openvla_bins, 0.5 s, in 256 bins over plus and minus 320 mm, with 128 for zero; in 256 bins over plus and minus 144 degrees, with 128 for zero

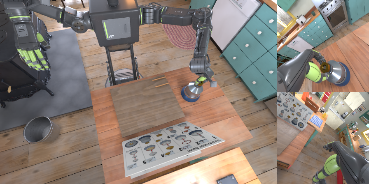R -396 -154 565, -1 44 90, 19 88 -43, 96, tips 15 -12 123, 21 106 124, 4 106 125, -13 107 122, -28 104 102. L 365 -61 774, -2 44 90, -90 37 -20, 34, tips 16 -21 124, 24 -70 126, 6 -70 126, -10 -40 66, -22 -39 60. Base. Camera 827, 1 -44 -90

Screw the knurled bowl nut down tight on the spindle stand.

128 128 128 128 128 128 255 128 128 128 128 128 128 128 128 128 128 128 128 128 128 128 127 129 128 127 149 172 39 129 119 126 127 133 127 128 133 126 128 128 126 128 128 126 128 128 128
